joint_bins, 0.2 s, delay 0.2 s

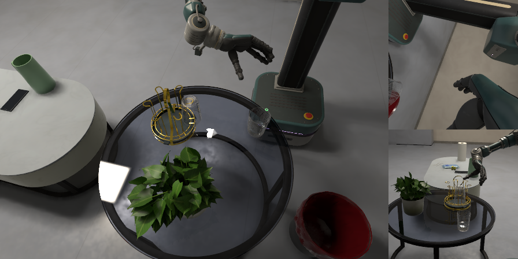R joints 78 91 -100 111 -23 65 3, 381 -227 296, 56 69 -46, -78 62 -1, 96, tips 15 -12 123, 21 106 124, 4 106 125, -13 107 122, -28 104 102. Torso joints 472. Camera 971 -235 808, -51 -20 -83, -26 96 -7

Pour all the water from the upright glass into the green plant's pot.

129 129 129 129 128 129 130 255 128 128 128 128 128 128 128 128 128 128 128 128 128 128 128 117
